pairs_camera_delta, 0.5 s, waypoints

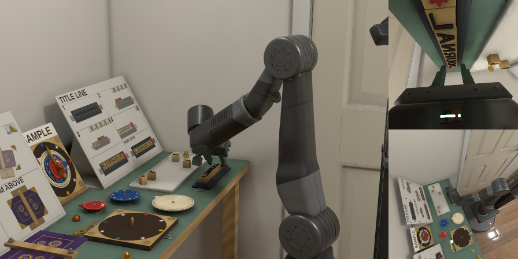R 71 99 1802, 24 55 80, -94 -9 34, 36. Base. Camera 584, 0 -97 -25

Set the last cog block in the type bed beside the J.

position x=-13 y=-25 z=-15 rotation rx=-0.1 ry=-8.4 rz=-2.2 | base forward=+0 left=-1 turn_left=+0.0
